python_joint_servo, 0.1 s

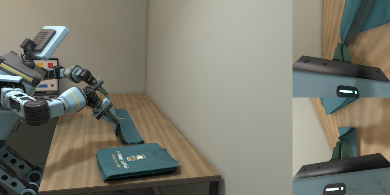R joints 114 64 -81 117 50 -67 -31, 603 -313 940, 72 0 -70, -70 -1 -72, 4. L joints 116 64 -83 117 50 -67 -30, 605 314 941, 73 1 -69, -69 0 -73, 5. Torso joints 350. Base. Camera 435 -1766 1425, 22 95 -24, 98 -22 3
right.servo_j([1.994, 1.124, -1.418, 2.048, 0.879, -1.167, -0.541])
right.gripper.move(0.004)
left.servo_j([2.018, 1.123, -1.449, 2.048, 0.864, -1.164, -0.516])
left.gripper.move(0.005)
torso.move(0.350)
base.move(0.000, 0.000, 0.000)

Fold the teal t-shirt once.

right.servo_j([1.960, 1.156, -1.426, 2.100, 0.852, -1.160, -0.506])
right.gripper.move(0.002)
left.servo_j([1.983, 1.153, -1.459, 2.103, 0.824, -1.162, -0.479])
left.gripper.move(0.000)
